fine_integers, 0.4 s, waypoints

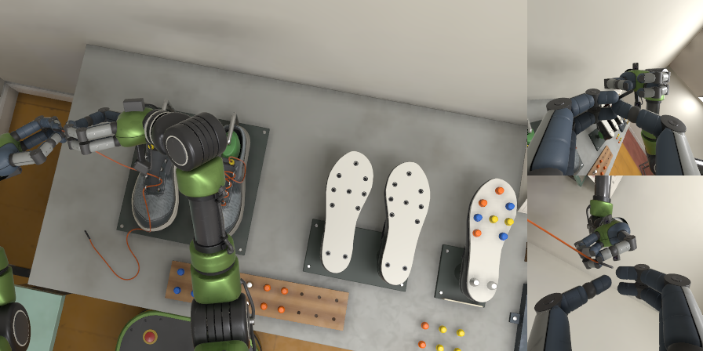R 628 165 489, -22 97 -7, -59 -7 80, 6, tips 0 -13 130, 12 10 131, -12 10 130. L 625 187 456, 52 -85 5, -61 -33 72, 0, tips 0 4 129, 12 -5 131, -12 -3 131. Base. Camera 489 -206 1452, 13 4 -99, 19 -98 -1
62837,16512,48950,-8824,19241,19234,575,0,-1320,13036,1151,960,13079,-1151,969,13028,62520,18711,45555,16045,-1795,10369,0,0,429,12875,1152,-475,13140,-1151,-331,13064,0,0,0

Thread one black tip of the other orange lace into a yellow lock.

64139,8863,42137,-6883,20278,16287,336,0,-1032,12916,1152,968,13071,-1152,982,13021,66945,18397,37411,20896,-3152,11195,0,0,320,12775,1151,-109,12951,-1151,-53,12926,41,-7,-1
